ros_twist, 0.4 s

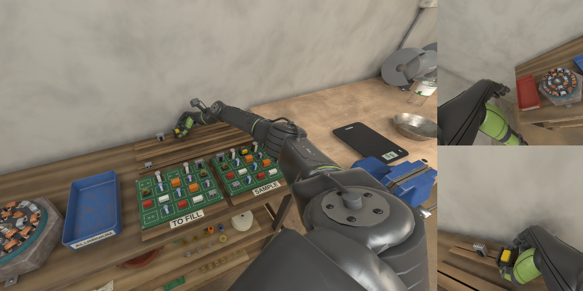R 679 -352 20, 22 67 -71, 96 -29 3, 17, tips 15 24 124, 15 67 125, 6 45 63, -10 41 57, -22 42 51. L 462 371 329, 0 0 -100, -100 0 0, 96, tips 15 12 123, 21 -106 124, 4 -106 125, -13 -107 122, -28 -104 102. Base. Head -42 43. Camera 85 -55 545, 54 -48 -69, -66 -75 0

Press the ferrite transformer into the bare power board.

right_twist: {linear: {x: -0.028, y: 0.009, z: 0.056}, angular: {x: -0.21, y: 0.05, z: 0.22}}
right_gripper: {position: 0.002}
right_thumb: {thumb_x: 0.000, thumb_y: 0.000, thumb_z: 0.000}
right_index: {index_x: 0.000, index_y: 0.000, index_z: 0.000}
right_middle: {middle_x: 0.000, middle_y: 0.000, middle_z: 0.000}
right_ring: {ring_x: 0.000, ring_y: 0.004, ring_z: -0.003}
right_little: {little_x: 0.000, little_y: 0.000, little_z: 0.000}
left_twist: {linear: {x: -0.001, y: 0.000, z: 0.000}, angular: {x: 0.00, y: 0.00, z: 0.00}}
left_gripper: {position: 0.096}
left_thumb: {thumb_x: 0.000, thumb_y: 0.000, thumb_z: 0.000}
left_index: {index_x: 0.000, index_y: 0.000, index_z: 0.000}
left_middle: {middle_x: 0.000, middle_y: 0.000, middle_z: 0.000}
left_ring: {ring_x: 0.000, ring_y: 0.000, ring_z: 0.000}
left_little: {little_x: 0.000, little_y: 0.000, little_z: 0.000}
cmd_vel: {linear: {x: 0.000, y: 0.000}, angular: {z: 0.000}}
head: {pan: 0.00, tilt: 0.00}
